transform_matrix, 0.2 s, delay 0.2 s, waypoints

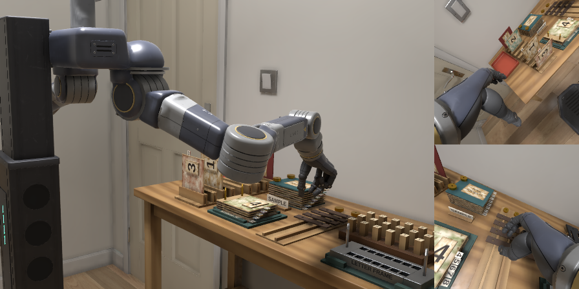R 539 -296 94, -4 28 -96, 100 0 -5, 29, tips 15 25 125, 24 69 125, 6 68 125, -10 40 66, -21 39 60. L 307 275 259, -12 0 -99, -96 24 12, 96, tips 15 12 123, 21 -106 124, 4 -106 125, -13 -107 122, -28 -104 102. Base. Camera -396 -1170 443, 57 80 -18, 81 -58 2
right matrix: 0.013 0.999 -0.044 0.539 0.961 -0.001 0.276 -0.296 0.276 -0.046 -0.960 0.094; gripper: 0.029; thumb: 0.015 0.025 0.125; index: 0.024 0.069 0.125; middle: 0.006 0.068 0.125; ring: -0.010 0.040 0.066; little: -0.021 0.039 0.060
left matrix: -0.233 -0.965 -0.121 0.307 -0.972 0.235 -0.003 0.275 0.032 0.117 -0.993 0.259; gripper: 0.096; thumb: 0.015 0.012 0.123; index: 0.021 -0.106 0.124; middle: 0.004 -0.106 0.125; ring: -0.013 -0.107 0.122; little: -0.028 -0.104 0.102
base: 0.000 0.000 0.000

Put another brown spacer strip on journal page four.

right matrix: -0.073 0.997 0.025 0.549 0.997 0.073 0.003 -0.304 0.002 0.025 -1.000 0.050; gripper: 0.028; thumb: 0.015 0.026 0.124; middle: 0.006 0.069 0.125; ring: -0.010 0.040 0.065; little: -0.020 0.038 0.059
left matrix: -0.233 -0.965 -0.120 0.307 -0.972 0.235 0.002 0.275 0.027 0.117 -0.993 0.259
base: -0.001 0.000 0.000
